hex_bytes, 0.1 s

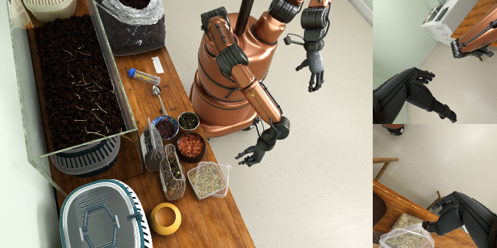R 286 1107 463, -87 41 -29, 46 87 -15, 19, tips 13 17 104, 13 62 105, 5 36 62, -9 34 55. L 490 850 683, 0 100 0, -35 0 94, 81, tips 13 10 103, 18 -89 104, 3 -89 105, -11 -90 102. Camera 1180, 6 87 49, 100 -7 0

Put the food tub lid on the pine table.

8077FC8098C473372DC38800800800800800800800800800800800800800800800800800800000800800800800800800800800800800800800
